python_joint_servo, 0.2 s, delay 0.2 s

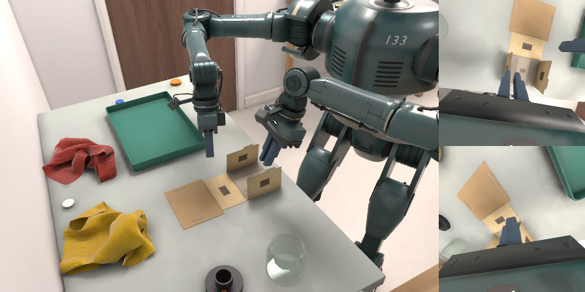R joints 91 59 -93 111 -92 75 -84, 459 -227 80, 16 15 -97, -67 -71 -22, 0. L joints 91 12 -88 104 -105 80 -108, 418 -73 112, 27 -21 -94, -39 -92 9, 9. Torso joints 337. Base. Camera 972 330 674, -56 -57 -61, -68 73 -5
right.servo_j([1.596, 1.029, -1.631, 1.943, -1.609, 1.306, -1.459])
right.gripper.move(0.000)
left.servo_j([1.588, 0.201, -1.540, 1.822, -1.835, 1.401, -1.884])
left.gripper.move(0.009)
torso.move(0.337)
base.move(0.000, 0.000, 0.000)

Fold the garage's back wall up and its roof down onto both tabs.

right.servo_j([1.627, 0.909, -1.676, 1.778, -1.651, 1.286, -1.185])
left.servo_j([1.625, 0.084, -1.652, 2.104, -2.192, 1.499, -1.447])
left.gripper.move(0.020)
torso.move(0.334)
